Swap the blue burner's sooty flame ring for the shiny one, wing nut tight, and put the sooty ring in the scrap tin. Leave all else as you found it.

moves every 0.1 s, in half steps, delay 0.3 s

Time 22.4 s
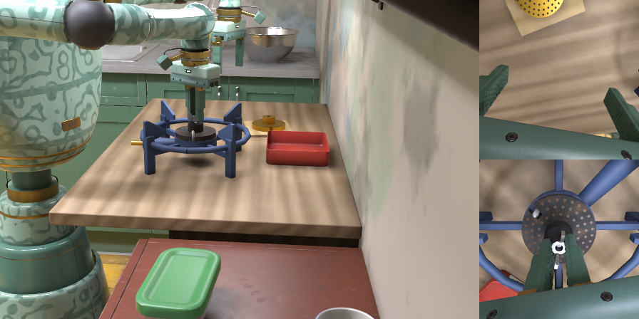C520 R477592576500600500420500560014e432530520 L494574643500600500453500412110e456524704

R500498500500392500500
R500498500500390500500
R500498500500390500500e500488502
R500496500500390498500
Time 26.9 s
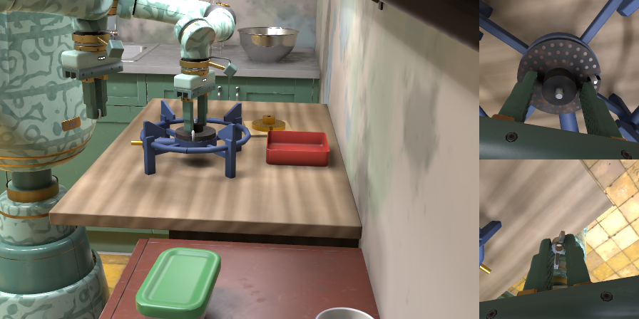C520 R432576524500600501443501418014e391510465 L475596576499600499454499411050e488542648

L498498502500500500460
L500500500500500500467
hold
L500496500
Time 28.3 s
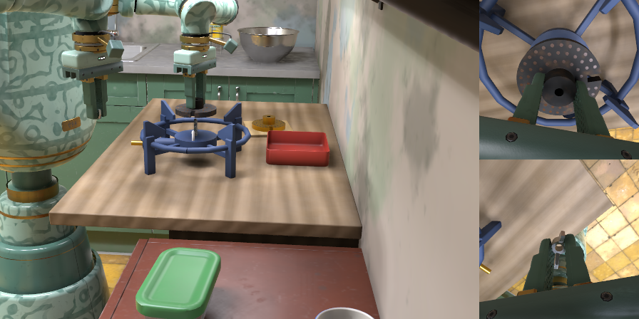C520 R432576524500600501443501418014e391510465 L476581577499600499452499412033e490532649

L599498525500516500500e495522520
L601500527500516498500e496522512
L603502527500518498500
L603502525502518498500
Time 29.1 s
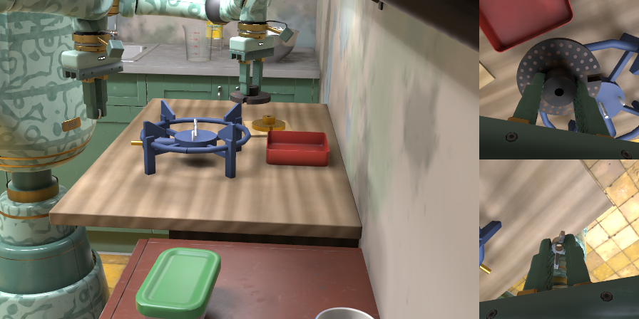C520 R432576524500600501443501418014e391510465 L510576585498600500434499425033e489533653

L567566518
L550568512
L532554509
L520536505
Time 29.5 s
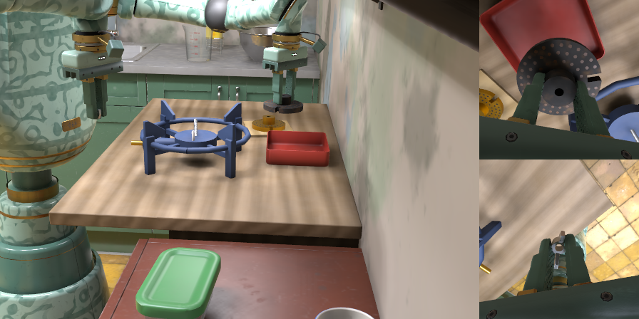C520 R432576524500600501443501418014e391510465 L532586590499600500430499429033e489540647

L508516502
L502504500
hold
hold
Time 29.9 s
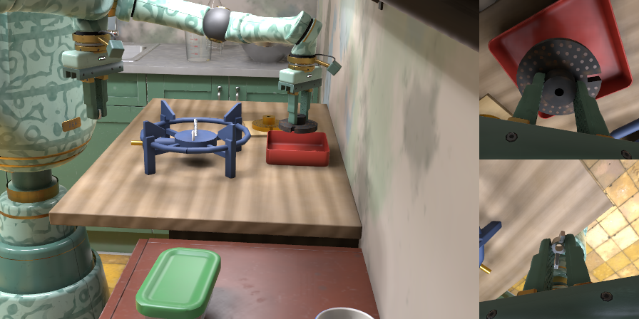C520 R432576524500600501443501418014e391510465 L538596591499600499430499429033e488544644

hold
hold
L498494500
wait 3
L498512500
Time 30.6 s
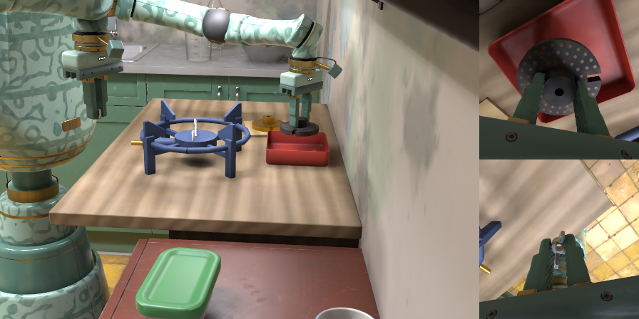C520 R432576524500600501443501418014e391510465 L539597591500600499430499429033e488544643

L496530500
L496546498
L498548498
L498540498
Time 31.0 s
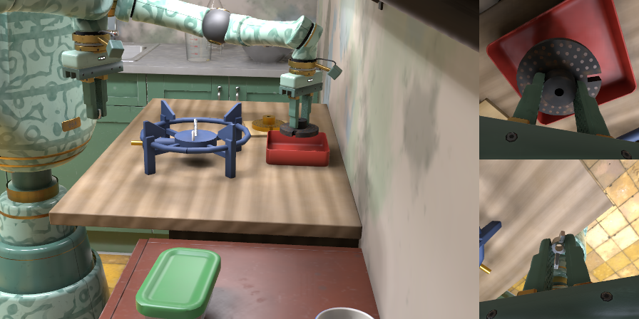C520 R432576524500600501443501418014e391510465 L539599591500600499430499428033e488545643

L498528500
L498522500
L498518500
L498508500
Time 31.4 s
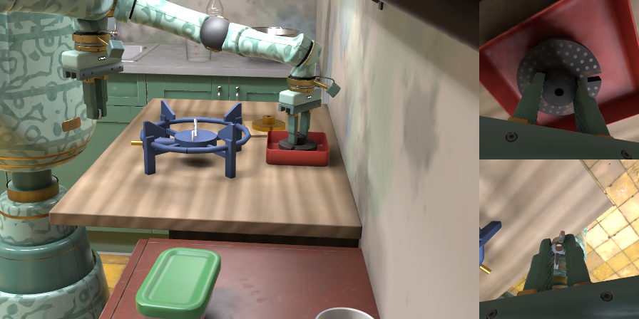C520 R432576524500600501443501418014e391510465 L539609591500600499430499429033e486550642

hold
hold
L500496500
hold
R498498500
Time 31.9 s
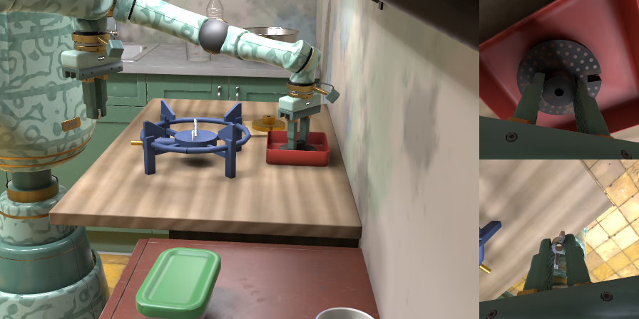C520 R432576524500600501443501418014e391510465 L538612590500600499430499428033e486551641

hold
L498500500500500500523
hold
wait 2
L500498502
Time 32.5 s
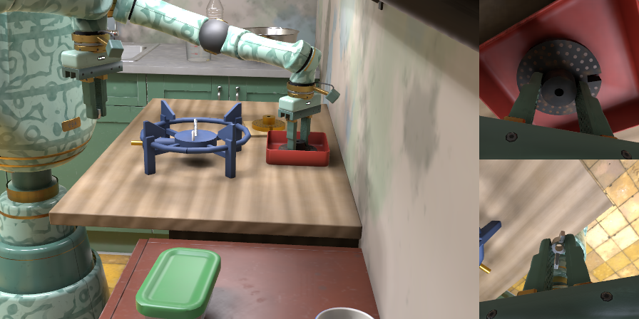C520 R432576524500600501443501418014e391510465 L538612590500600499430499429053e486551641

L498488502
L498472504
L496452512
L493436522
L487440542502502500500
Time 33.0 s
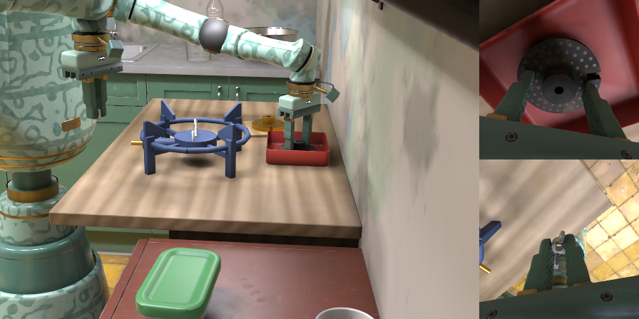C520 R432576524500600501443501418014e391510465 L538610591500600499430499429056e486550642

L480454563502504500500
L474474583500510502500
L473490595500516502500
L471498599500518502500
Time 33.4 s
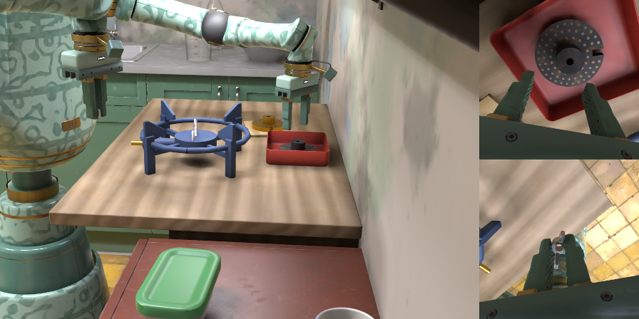C520 R432576524500600501443501418014e391510465 L536598599501600500429500430056e486546653

L469500599500520502500
L469500599500520502500
L471500599502518502500
L473498593502518500500
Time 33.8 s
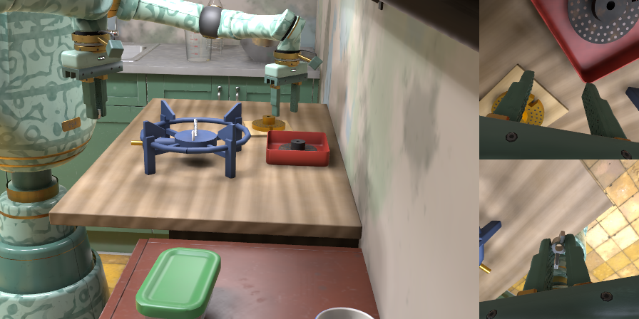C520 R432576524500600501443501418014e391510465 L530597619500600500421500439056e480544673

L475498585500516500500
L480498567500512502500
L485500546500508502500
L493500522
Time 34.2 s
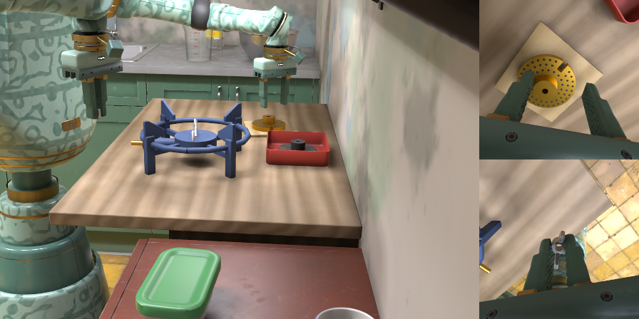C520 R432576524500600501443501418014e391510465 L525597636500600500414501449056e474541685

L496500508
hold
hold
L502514500500502500496
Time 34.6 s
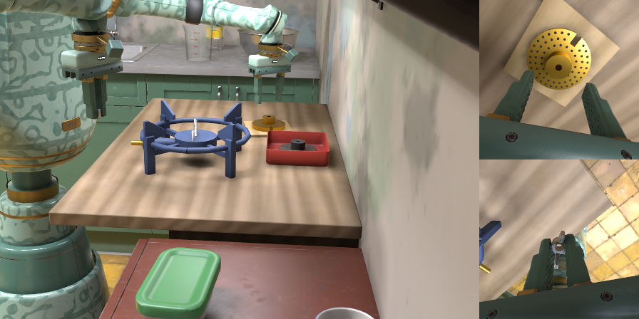C520 R432576524500600501443501418014e391510465 L523597645500600500412500453056e468538693

L502532498498502500494
L502546496
L502552498
L502546500
L500534500
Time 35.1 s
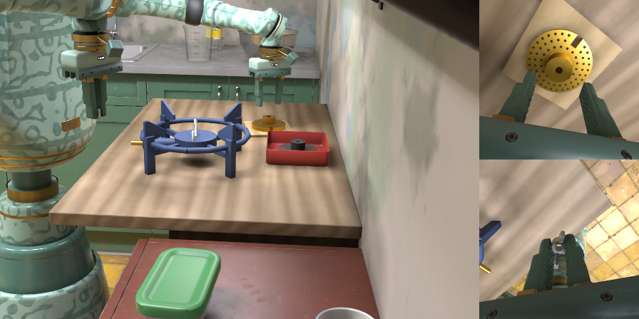C520 R432576524500600501443501418014e391510465 L523600645500600499411499454050e468539692

L498522500
L498510500
hold
L500500500
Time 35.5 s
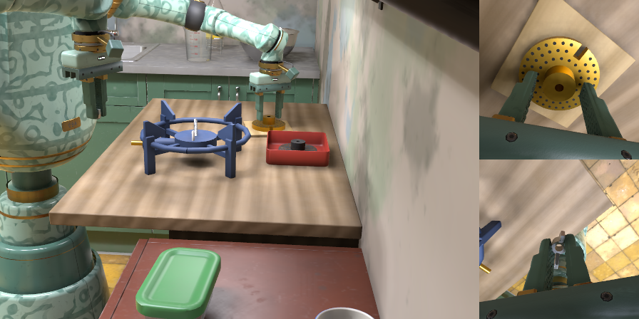C520 R432576524500600501443501418014e391510465 L523610644499600499411499454050e469543691

L500500500500500500460
L498500500500500500460
L498498500500500500460
L498498500500500500490
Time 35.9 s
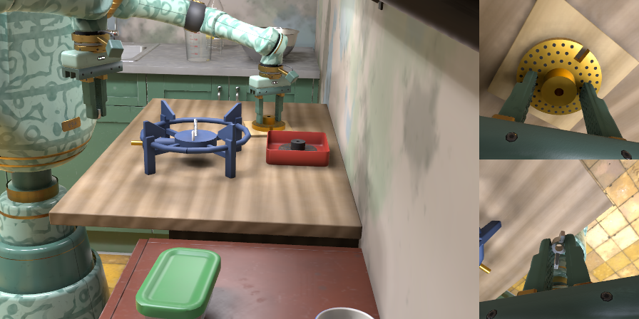C520 R432576524500600501443501418014e391510465 L523611644500600499411499454050e469543691

L498496500500500500490
L498480498500500500490
L496458494
L492430486500502500500
L485410478500504500500
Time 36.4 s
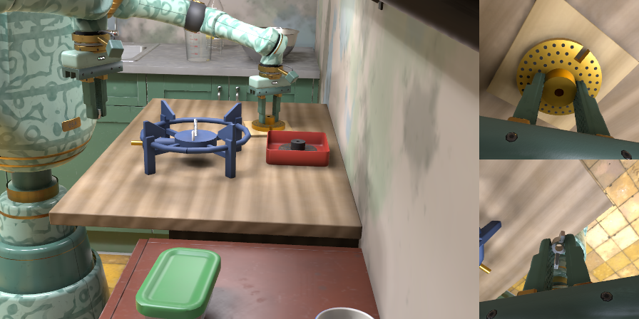C520 R432576524500600501443501418014e391510465 L523610644499600499411499454033e468543691

L481400471500506500500
L475400463500506500500
L464414447500506500500
L454432431498506500500
